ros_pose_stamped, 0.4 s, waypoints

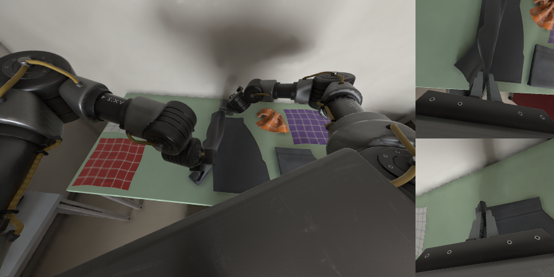R 644 -345 919, 63 -3 -78, -37 -89 -27, 8. L 338 -106 1025, 20 -34 -92, -49 -85 21, 10. Base. Head -22 56. Camera 116 -28 1517, 52 -21 -83, -37 -93 0
right_pose: {position: {x: 0.6441, y: -0.3445, z: 0.9186}, orientation: {x: -0.915, y: 0.228, z: -0.326, w: 0.067}}
right_gripper: {position: 0.0079}
left_pose: {position: {x: 0.3380, y: -0.1065, z: 1.0249}, orientation: {x: 0.950, y: -0.237, z: 0.140, w: 0.146}}
left_gripper: {position: 0.0100}
base: {forward: 0.0000, left: 0.0000, turn_left: 0.000}
head: {pan: -0.383, tilt: 0.976}

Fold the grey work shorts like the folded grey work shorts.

right_pose: {position: {x: 0.6385, y: -0.3541, z: 0.9133}, orientation: {x: -0.915, y: 0.228, z: -0.326, w: 0.071}}
right_gripper: {position: 0.0042}
left_pose: {position: {x: 0.3328, y: -0.1173, z: 1.0254}, orientation: {x: 0.950, y: -0.236, z: 0.140, w: 0.147}}
left_gripper: {position: 0.0057}
